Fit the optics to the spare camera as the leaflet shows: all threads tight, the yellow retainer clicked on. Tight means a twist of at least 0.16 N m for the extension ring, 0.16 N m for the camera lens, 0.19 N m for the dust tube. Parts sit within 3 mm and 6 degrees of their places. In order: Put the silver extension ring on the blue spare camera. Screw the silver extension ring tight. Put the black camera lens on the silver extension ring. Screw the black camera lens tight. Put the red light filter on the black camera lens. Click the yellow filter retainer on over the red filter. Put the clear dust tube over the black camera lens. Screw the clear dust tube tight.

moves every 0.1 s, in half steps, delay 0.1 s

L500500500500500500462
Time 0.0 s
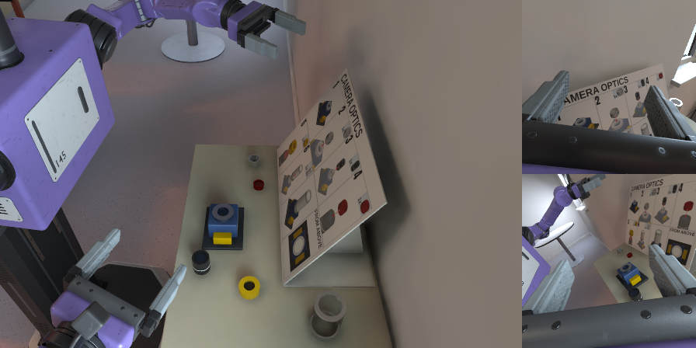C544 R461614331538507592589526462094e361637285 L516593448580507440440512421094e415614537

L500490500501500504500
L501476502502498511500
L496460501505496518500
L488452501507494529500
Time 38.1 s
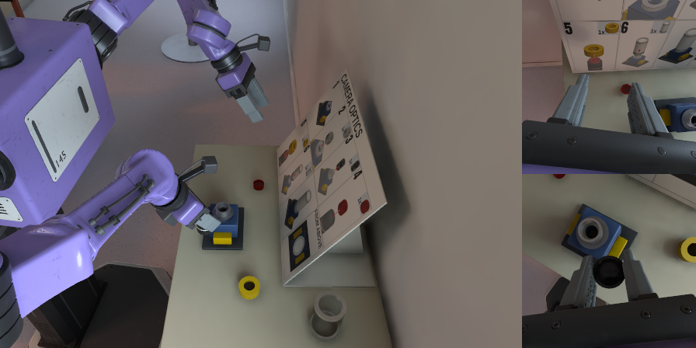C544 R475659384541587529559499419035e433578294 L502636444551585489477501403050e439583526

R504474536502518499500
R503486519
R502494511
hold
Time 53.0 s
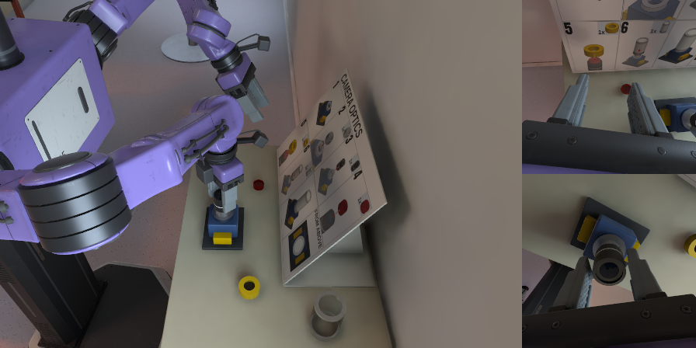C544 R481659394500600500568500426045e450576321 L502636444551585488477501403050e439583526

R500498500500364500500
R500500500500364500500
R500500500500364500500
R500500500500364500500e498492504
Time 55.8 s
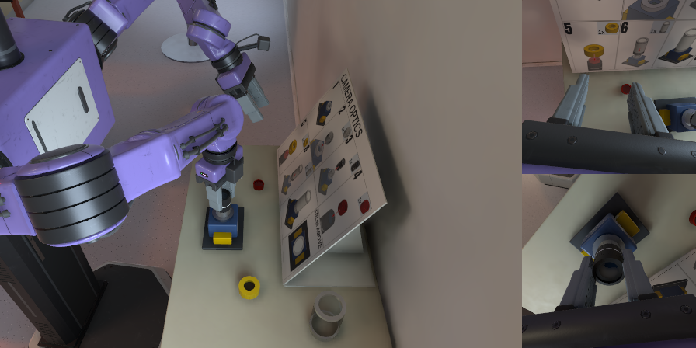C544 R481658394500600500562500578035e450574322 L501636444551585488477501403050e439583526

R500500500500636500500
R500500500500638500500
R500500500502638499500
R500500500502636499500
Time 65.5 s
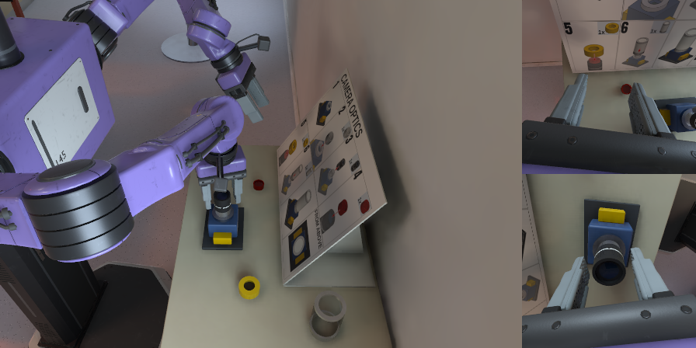C544 R481659394500600500404500473054e451578320 L502636444551585488477501403053e439583526

R500496500 L499502498
R501482497499490496500 L496516493499502498500
R502466492499478491500 L493536486499504498500
R504448471496462483500 L489564473499508498500
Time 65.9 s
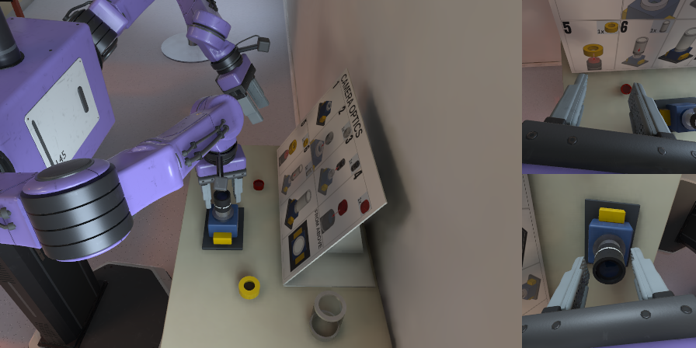C544 R481658394501600500404501471054e451578320 L501638443552585488477500403053e439583526

R506440448494450477500 L487586463499512498500
R508442422492442474500 L485602455499514498500
R509450405491436472500e428458421 L482608452499516498500
R510460395487434473500e420468416 L482606454499514498500
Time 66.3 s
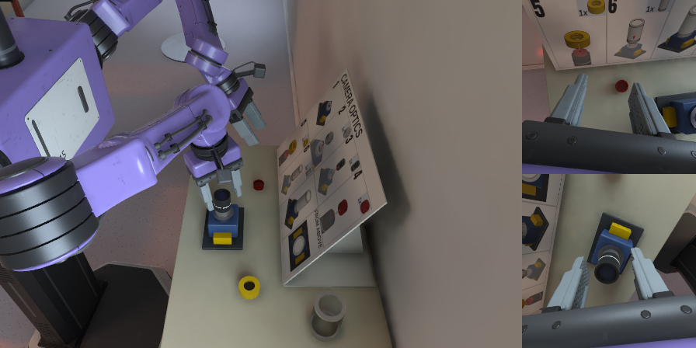C544 R482648385514599499417511445054e445571313 L499652438551584485471500404053e444584524

R509466391483434471500 L484596458499512498500
R508472389478436471500 L486576468499508498500
R510472388476436471500 L490552478
R510474388474438472500 L494530487
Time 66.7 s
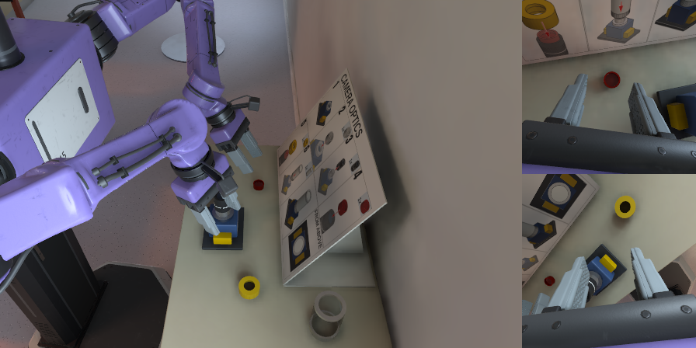C544 R484643367531595499446517417054e431567298 L497667431551584481465500406053e453588518

R511472390472438473500
R508476396471444474500
R507478409473452477500
R506482429476464482500
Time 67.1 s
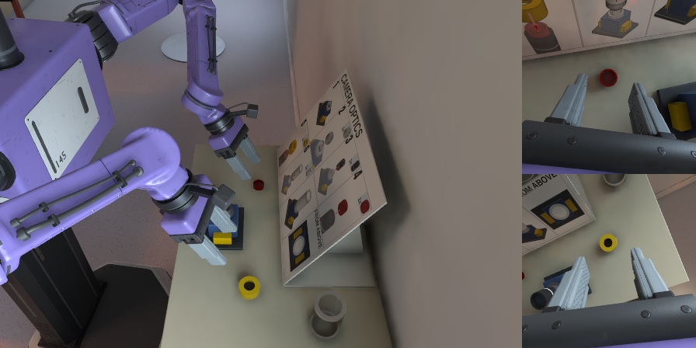C544 R485638349546589499481509402054e414570285 L496670430551584481464500407053e455589516

R505488449482474488500
R504494471
R501498487495494496500
hold
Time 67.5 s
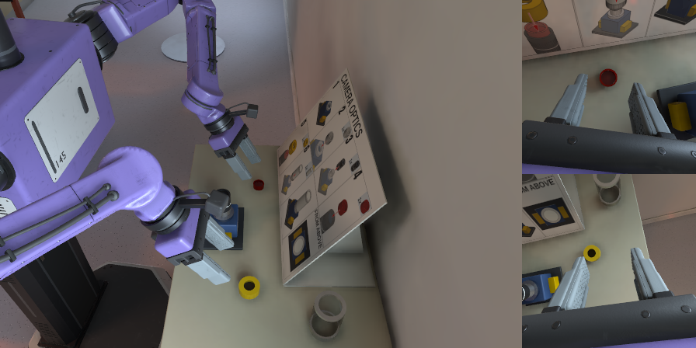C544 R486636341553585498496500400054e404575279 L496670430551584481464500407053e455589516

hold
hold
L511506495
L523514492500502500500
L534530487
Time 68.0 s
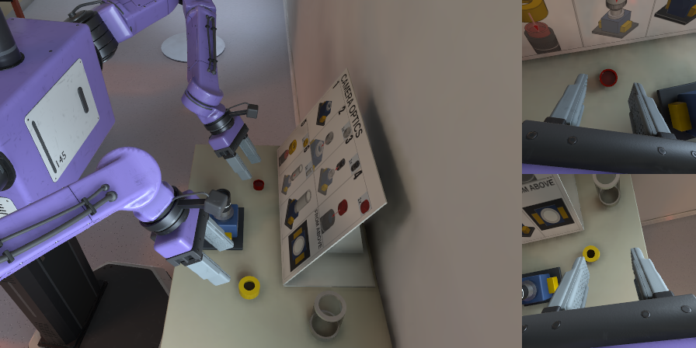C544 R486636341553585498496500400054e403575279 L497670430551584481464500407053e455589516

R502500499 L538542485
L530546487
L517540493
L506526498
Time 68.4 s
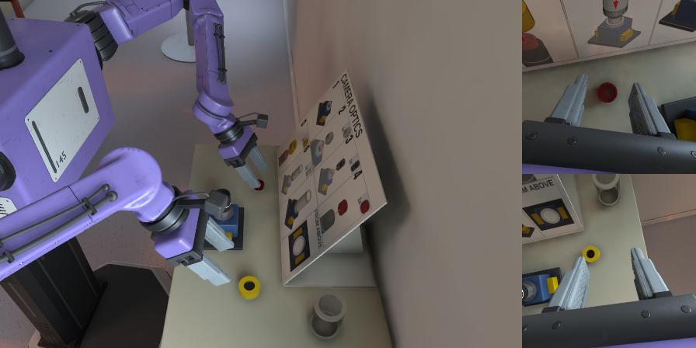C544 R486636341553585498496500400054e403575279 L503676427551584480463500407053e460591511

L500514500
hold
hold
hold
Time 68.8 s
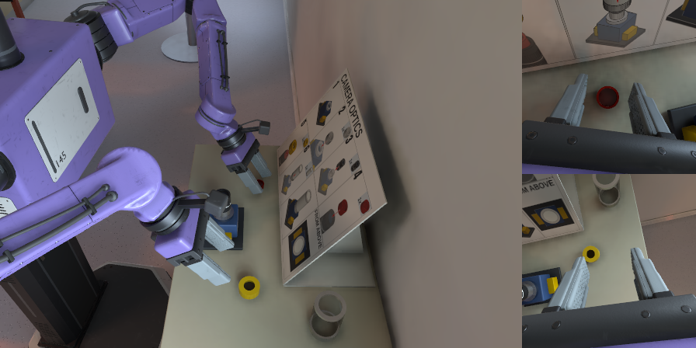C544 R486636341553585498496500400054e403575279 L503679427551584480463500407053e461593510

L500500500500500500469
hold
hold
hold
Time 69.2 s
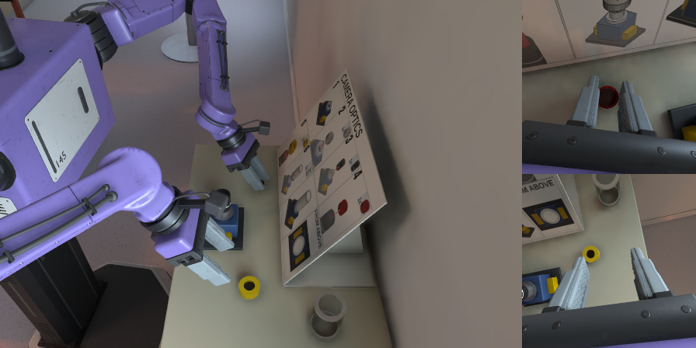C544 R486636341553585498496500400054e403575279 L503679427551584480463500407027e461593510

L499498498
L492482491500502500493
L483464482500506500504
L470436465501514502500
L459416453501522502500
L447402439499526503500
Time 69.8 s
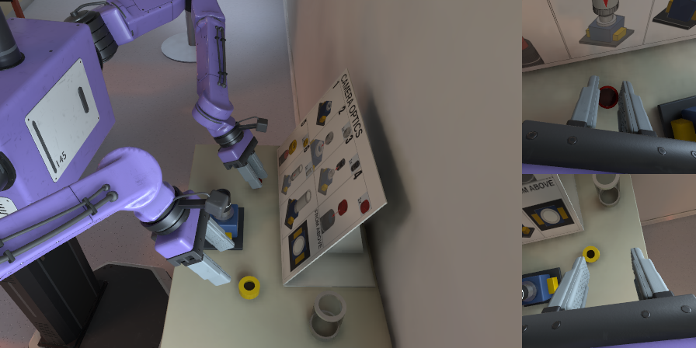C544 R486636341553585498496500400054e403575279 L501674425550584479461500408027e460590510

L442398431499530503500
L435400423501530502500
L432406420500532500500
L430420419500530500500
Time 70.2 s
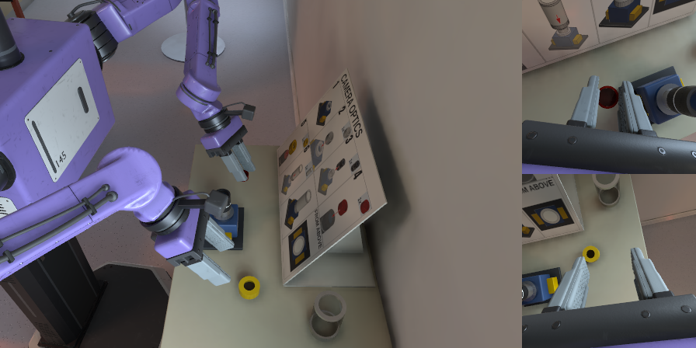C544 R486636341553585498496500400054e403575279 L492658414546584471447500415027e459581508

L434436422498528501500
L442464435498522501500
L457488449497514499500
L473504470497508499500
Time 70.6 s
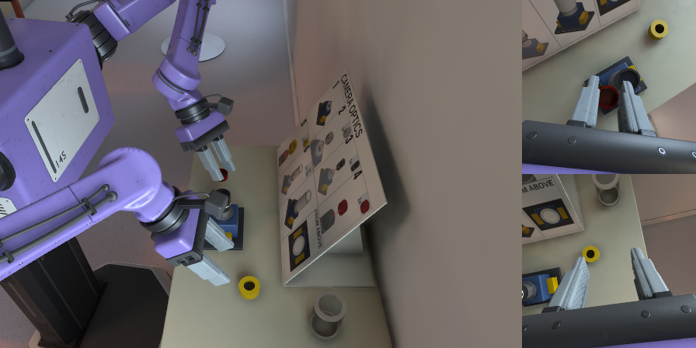C544 R486636341553585498496500400054e403575279 L481646401540584465434500425027e461574501

L486506483
L496502493500502500500
hold
hold
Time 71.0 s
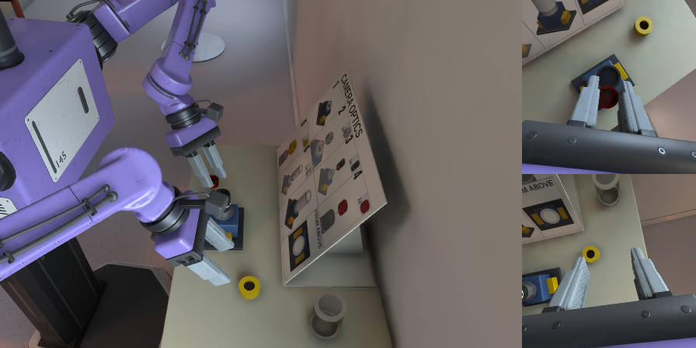C544 R486636341553585498496500400054e403575279 L477647397539584462431500427027e463574497

hold
L509502492
L518502483
L526506478
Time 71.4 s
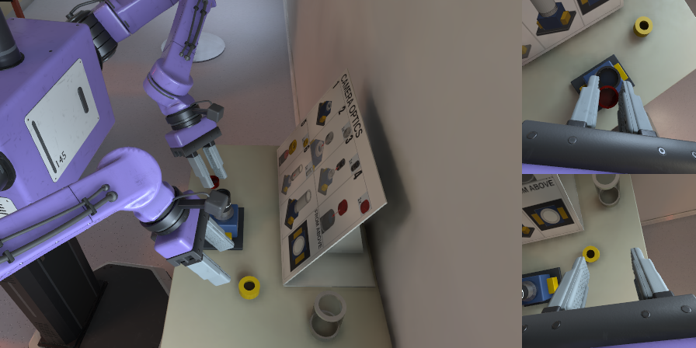C544 R486636341553585498496500400054e403575279 L478647396539584463431500427027e463574497

L528508477
L521512481
L514514488
L504514495
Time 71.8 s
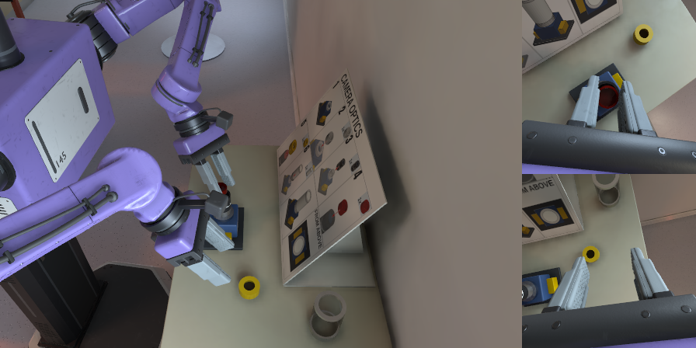C544 R486636340553585498496500400054e403575279 L482648393539584463431500427027e465575493

L502514499
L500510500
L500510500
hold
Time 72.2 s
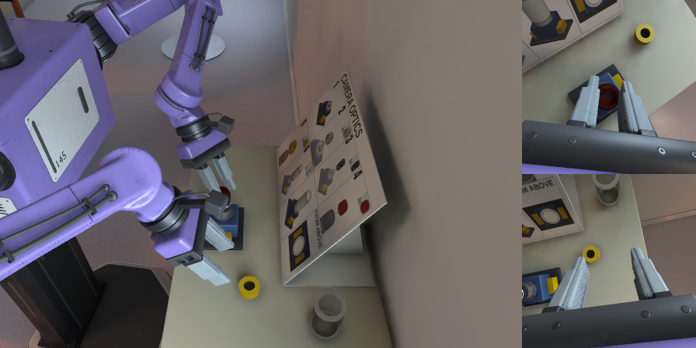C544 R486636341553585498496500400054e403575279 L483651392539584463431500427027e466576492

hold
hold
hold
R500500500500500500513 L500500500500500500540
L500500500500500500540
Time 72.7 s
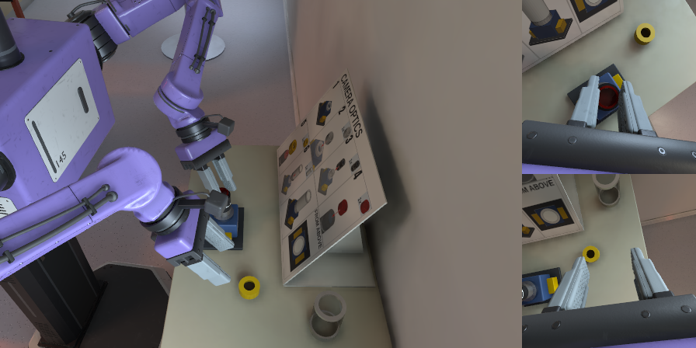C544 R486636341553585498496500400054e403575279 L483651392539584463431500427027e467576492

L500500500500500500540
L500500500500500500534
hold
hold
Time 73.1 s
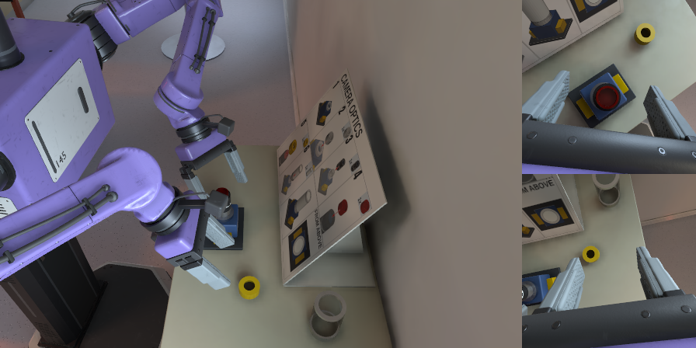C544 R486636341553585498496500400067e403575279 L483651392539584463431500427094e467576492

R501508504500498500500 L503492508500496500500
R503524512500496500500 L505478518500492500500
R507548522500492500500 L512460540501484502500
R510574534499490498500 L521446560501478502500
R513592542501488497500 L529440584502472503500
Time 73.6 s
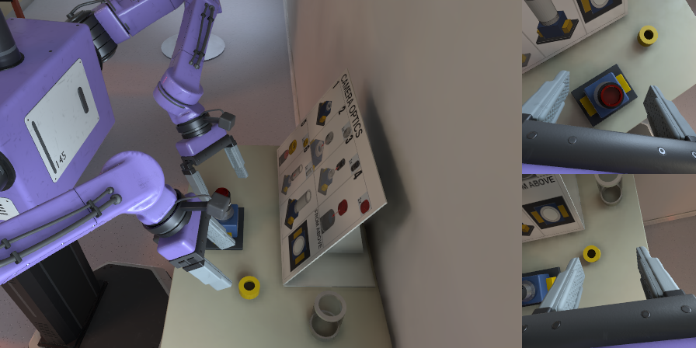C544 R486639342553585499498500400067e405575279 L483648395541584464434500425094e465575494

R515604548501486497500 L535444599502470503500
R515606548501484497500 L538454612502466503500
R515600545501484497500 L541468619503466501500
R513582537501488497500 L543480623503464501500
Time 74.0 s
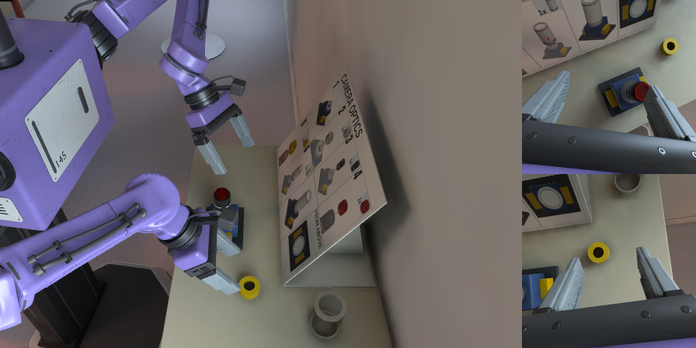C544 R489656349554584502505500400067e417577283 L489639410545585472447499415094e456573507

R509562528 L544488624502464499500
R505538518 L542496621502466499500
R502520511 L538498612502470499500
L530500593502474499500
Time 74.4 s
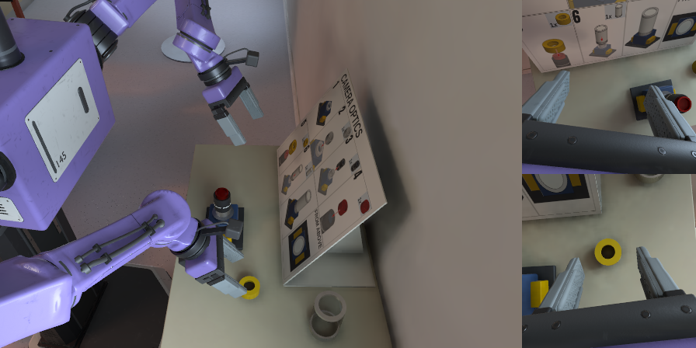C544 R491668354555584505510500400067e426581287 L496636430549585481465500406094e445578520

L525500570502480499500
L515502545502486499500
hold
hold
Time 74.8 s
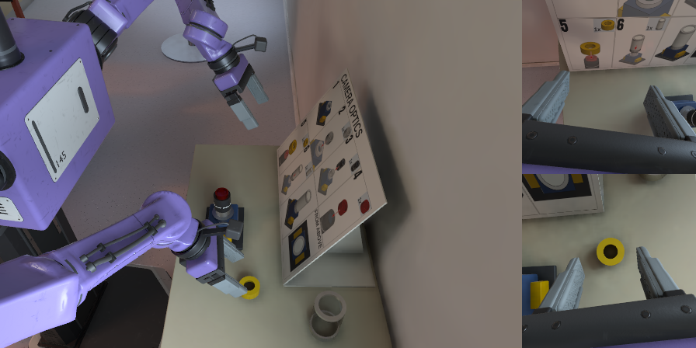C544 R491668355555583505510500401067e427581287 L500636443552585488477500403094e439583527

hold
hold
R512508499
R526520502
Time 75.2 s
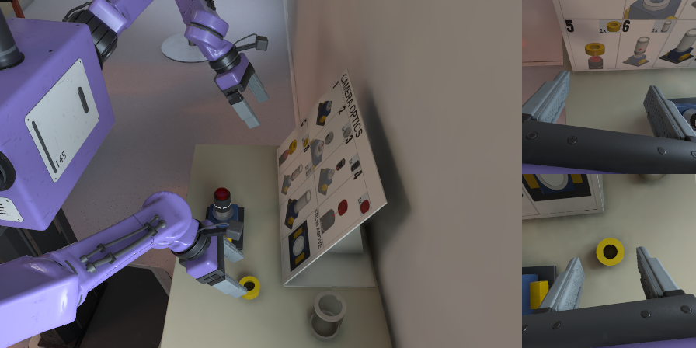C544 R491668355555583505510500401067e427581287 L501636444552585489478500402094e438583527

R537538504502498499500
R539552505
R531554503
R517546501
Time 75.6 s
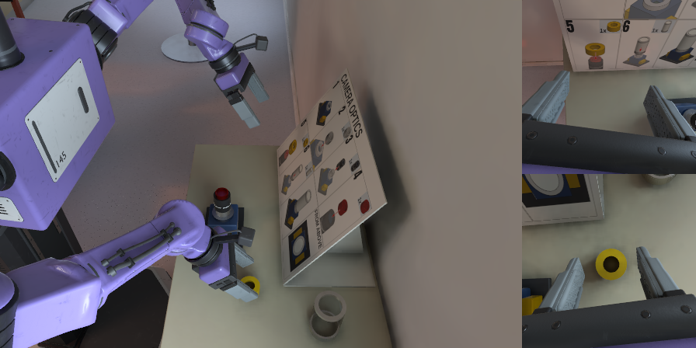C544 R497675355555583506511500401067e431584289 L501636444552585489478500402094e438583527

R507528500
R500516500
hold
hold
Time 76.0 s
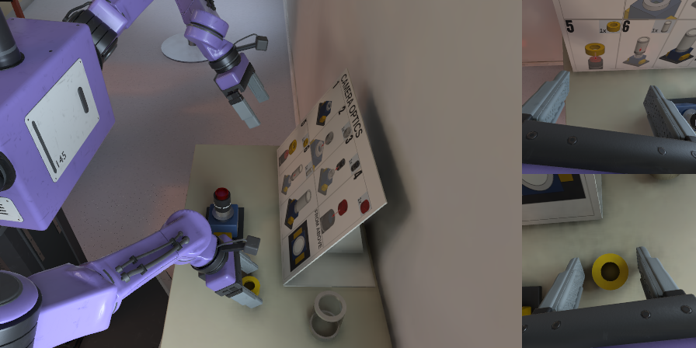C544 R498680355555583506511500401067e434587291 L501636444552585489478500402094e438583527

hold
hold
R500500500500500500467
hold
hold
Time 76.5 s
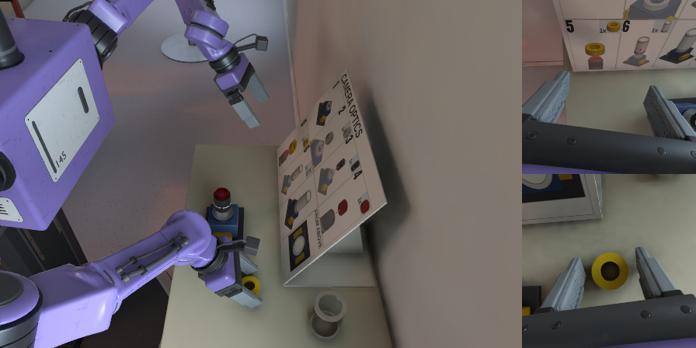C544 R498680355555583506511500401049e434587291 L501636444552585489478500402094e438583527

hold
R498492504
R492476513500498500500
R485454524500494500490
R475432538498486501500
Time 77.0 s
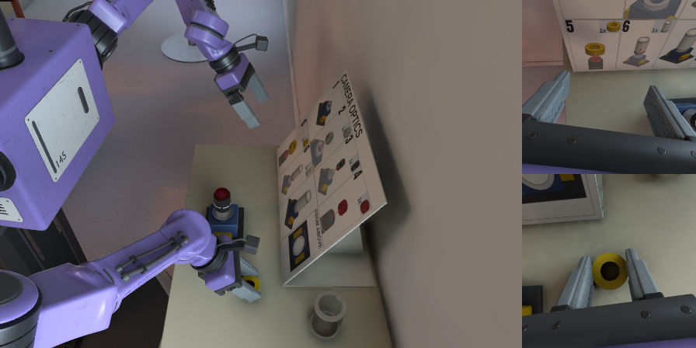C544 R498679356555583506511500401041e434587291 L501636444552585489478500402094e438583527

R468416550498480501500
R462408562499476503500
R457408569499474503500
R453410574499474503500
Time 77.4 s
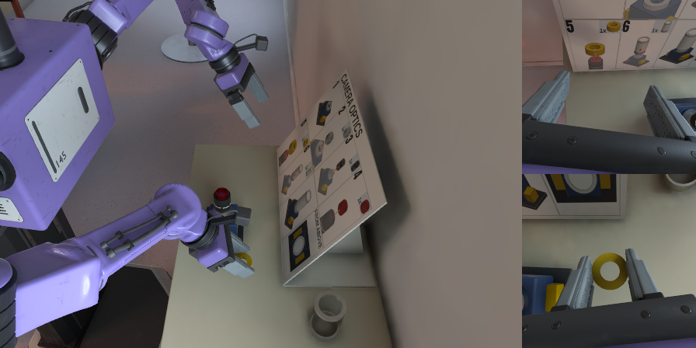C544 R493666363554583511520500402041e431579291 L501636444552585489478500402094e438583527

R449416579500474500500
R447420583500474500500
R446432584500474500500
R447446583500476500500
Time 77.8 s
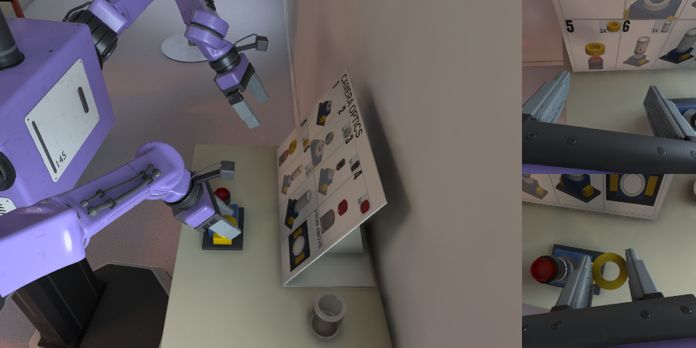C544 R485652376552584519534500406041e430571294 L501636444552585489478500402094e438583527

R453466574502480499500
R462488559502486499500
R473502539
R486506522
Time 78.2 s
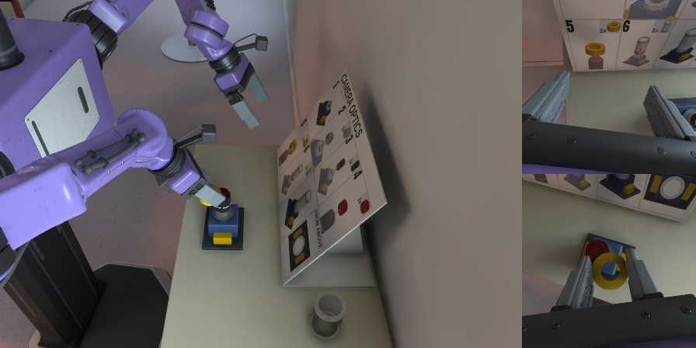C544 R477645389549583525545499411041e432566300 L501636444552585489478500402094e438583527

R495504511500498500500
hold
hold
hold
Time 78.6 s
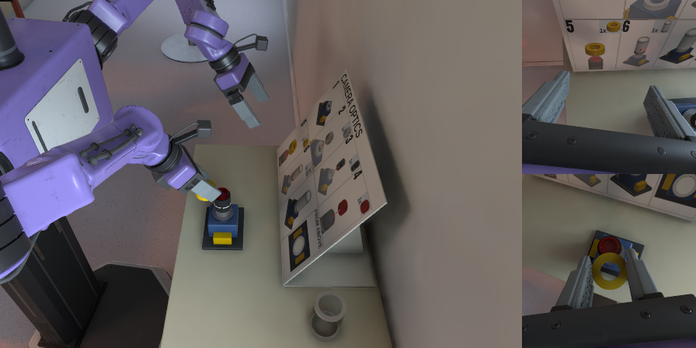C544 R475646392549583526547499412041e434566302 L501636444552585489478500402094e438583527

R513500506502500499500
R527502511
R538504518
R539508519
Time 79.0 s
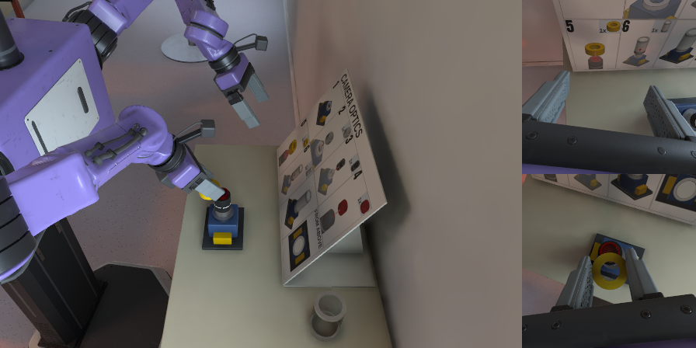C544 R478646393549583526547500412041e434566303 L501636444552585489478500402094e438583527

R530516516
R518524509
R507524503 L500498500
R503520501
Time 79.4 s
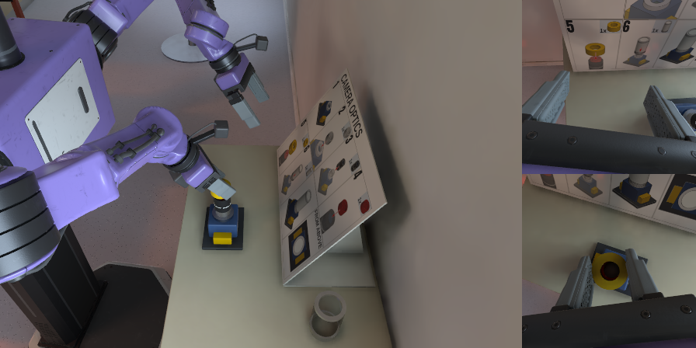C544 R483649395549583526547500412041e438568306 L501636444552585489478500402094e438583527

R500516500
R500514500
hold
hold
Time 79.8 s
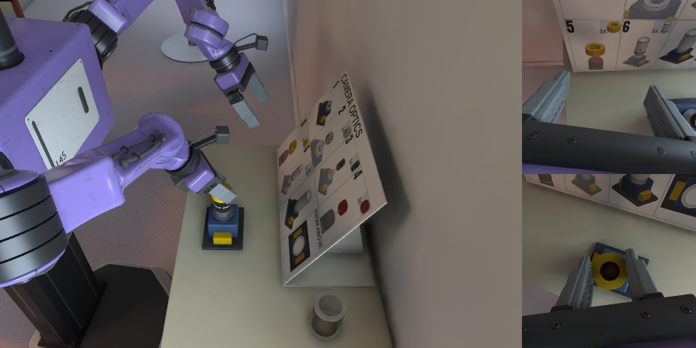C544 R483652395549583526547500412041e440569307 L501636444552585489478500402094e438583527

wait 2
R500506500
R500510500
R500516500
R500520500
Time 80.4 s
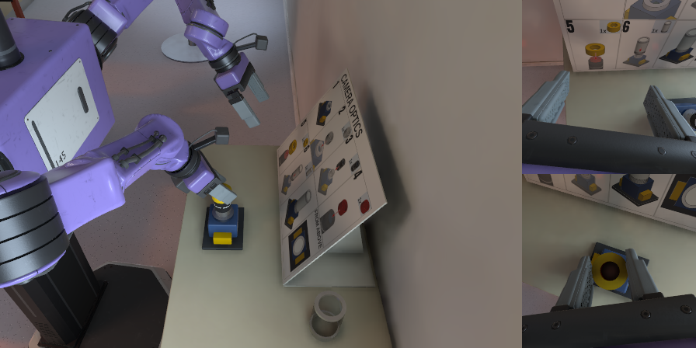C544 R483652395550583526547500412041e440570307 L501636444552585489478500402094e438583527

R500522500
R500522500
hold
hold
R500516500
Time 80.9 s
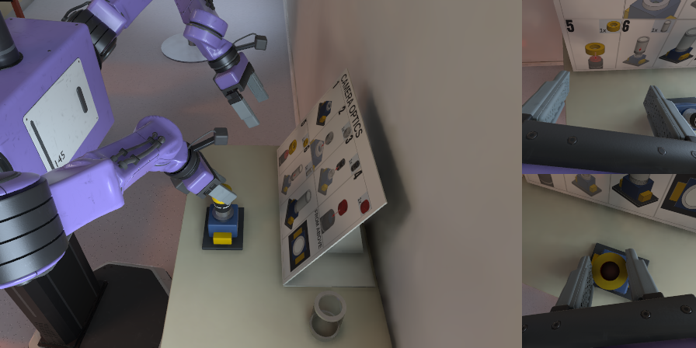C544 R483652395551582527547500412041e440570307 L500636444552585489478501402094e438583527

R500510500
R500502500
R500496500
R499496498499500503500
hold
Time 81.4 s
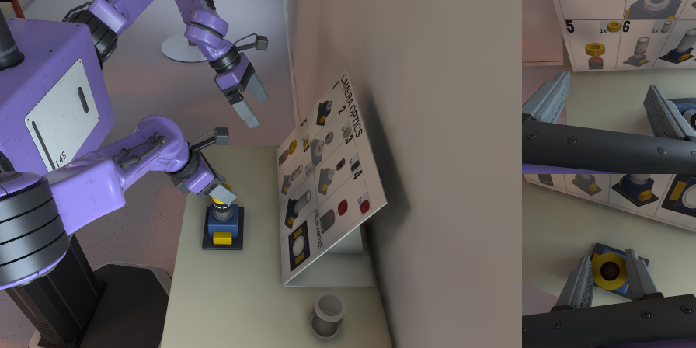C544 R483652395550583527547500412041e440570307 L501636444552585489478500402094e438583527

hold
hold
R500500500
hold
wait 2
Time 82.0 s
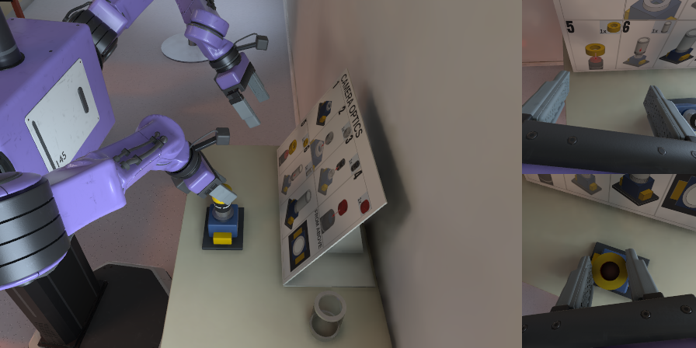C544 R483652395549583527547500412041e440570307 L501636444552585489478500402094e438583527

hold
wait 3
R500500500500500500539
hold
hold
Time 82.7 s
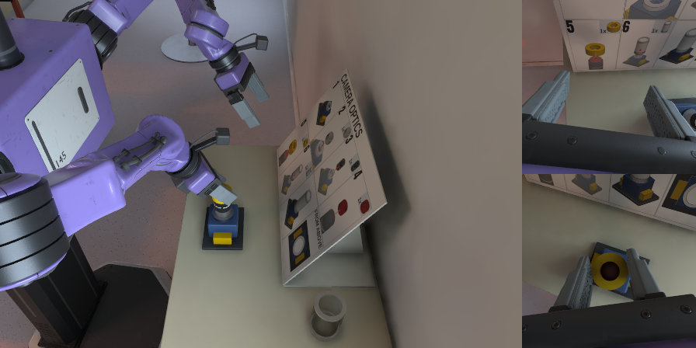C544 R483652395549583527547501412059e440570307 L501636444552585489478500402094e438583527

hold
R500496500
R499476498498504501500
R504454492498508501500
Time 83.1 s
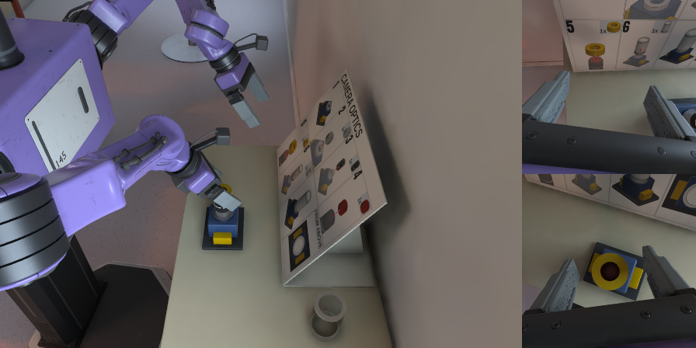C544 R483652395549583527547501412080e440570307 L501636444552585489478500402094e438583527

R518436473497516499500
R536434452499520498500
R556450425499524498500
R569474406500524500500
